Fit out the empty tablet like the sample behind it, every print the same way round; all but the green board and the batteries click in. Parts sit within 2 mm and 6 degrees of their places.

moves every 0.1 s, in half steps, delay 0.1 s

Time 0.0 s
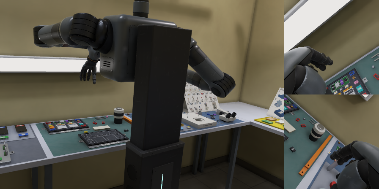C512 R538585619499600500441499581096t517487622i529606624m506607625r482607621e594544521 L424568624499600500559500419096t517513622i529394623m506393625r482393621e392505528

hold
L503500499501500498500
L512504499502498492500
L529510497503494481500
L548514496505490466500e498516495
L566514495506486451500e498522492
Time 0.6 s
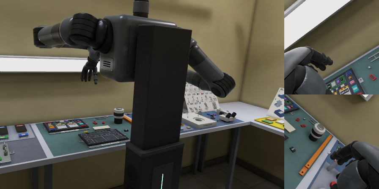C512 R538585620499600500441499581096t517487622i529606624m506607625r482607621e594544521 L429569624510600502561495421096t517513622i529394623m506393625r482393621e392508528

L581510493505480439500e496530486
L594502494506472426500e498542483
L599488497503464413500e498546478
L598470498499458400500e498550474
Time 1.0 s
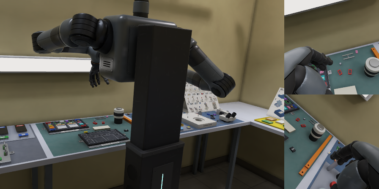C512 R538585620499600500441499581096t517487622i529606624m506607625r482607621e594544521 L449570623554583512565467432096t517513622i529394623m506393625r482393621e391516524

L590448501494450388500e498556470
L570430508487442380500e501562464
L541416517479434371500e504564459
L504410522470430361500e507566454
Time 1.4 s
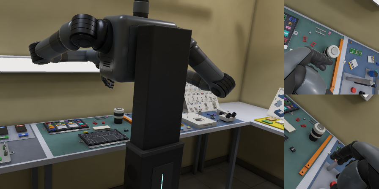C512 R538585620499600500441499581096t517487622i529606624m506607625r482607621e594544521 L468556626589519541537417458096t517513622i529394623m506393625r482393621e392528517

L463414528463428353500e511566449
L419424532458426346500e515566447
L384446531456426340500e519564444
L355476525457426339500
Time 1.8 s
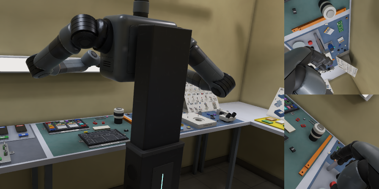C512 R538585619499600500441499581096t517487622i529606624m506607625r482607621e594544521 L456536634536460584450416481096t517513622i529394623m506393625r482393621e394541507

L337510512458426341500
L334546497462426346500
L341584479464426351500
L362616458463428358500
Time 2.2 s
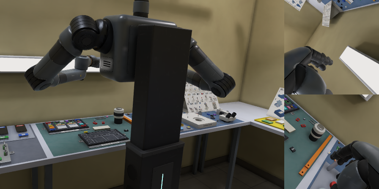C512 R538585619499600500441499581096t517487622i529606624m506607625r482607621e594544521 L419542635452498588412500452096t517513622i529394623m506393625r482393621e399551496

L387636440465428366500
L418644429466428377500e535536460
L448638422464434394500e526524469
L474618425466442411500e522520476
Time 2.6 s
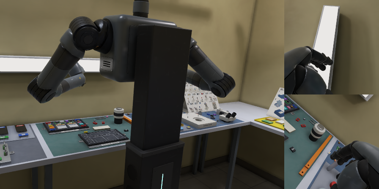C512 R538585619499600500441499581096t517487622i529606624m506607625r482607621e594544521 L396573620449571549475542413096t517513622i529394623m506393625r482393621e406558487

L494598431466450427500
L507578440467460444500
L517558452471472457500
L519542460474480468500
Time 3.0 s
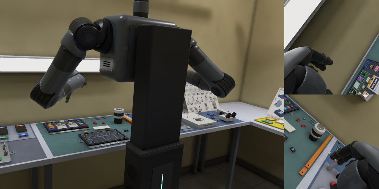C512 R538585619499600500441499581096t517487622i529606624m506607625r482607621e594544521 L397594605483597516524520405096t517513622i529394623m506393625r482393621e411562485

L517530468479486475500
L515518476484490483500
L510512485490494490500
L506506494494496494500
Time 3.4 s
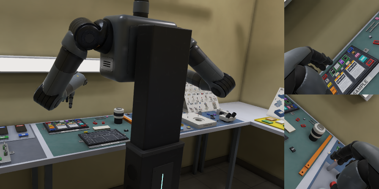C512 R538585619499600500441499581096t517487622i529606624m506607625r482607621e594544521 L401600598499600502535502406096t517513622i529394623m506393625r482393621e412563485

hold
hold
L515488490500504500500
L532474479500508500500
